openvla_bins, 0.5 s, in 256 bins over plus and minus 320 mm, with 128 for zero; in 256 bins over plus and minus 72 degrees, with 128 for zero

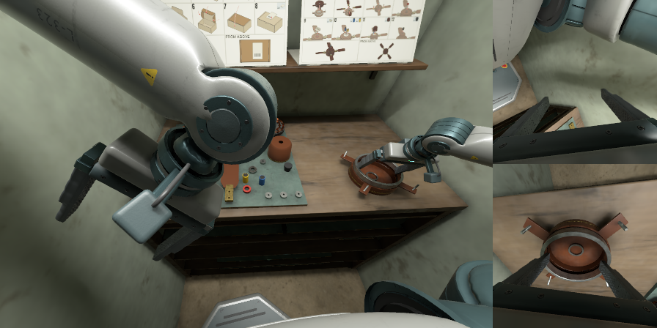R 493 15 668, 8 31 95, -98 -12 13, 123. L -190 103 269, -70 57 43, -71 -58 -39, 128. Base. Camera 556, 0 -68 -73

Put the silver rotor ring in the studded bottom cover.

128 131 131 128 128 128 255 128 128 128 128 128 128 255 128 128 128
